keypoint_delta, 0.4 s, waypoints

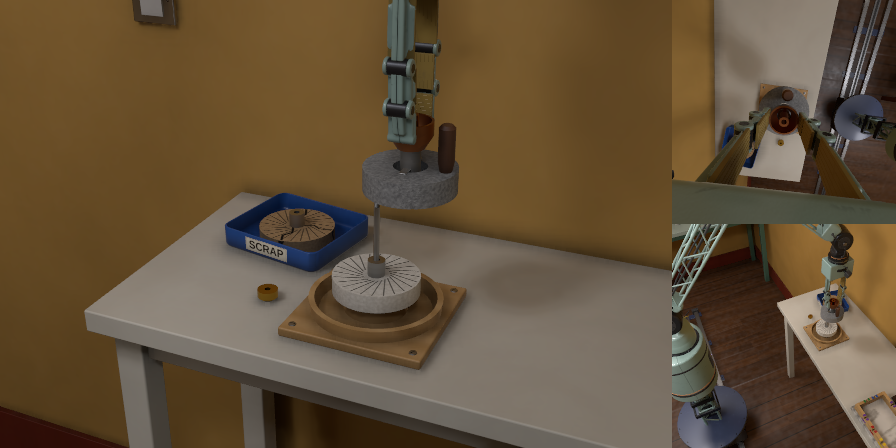R 89 362 1044, 1 100 0, -41 0 -91, 55. Camera 661, 0 44 90, 100 1 0

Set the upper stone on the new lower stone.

R463497521490500486504500517
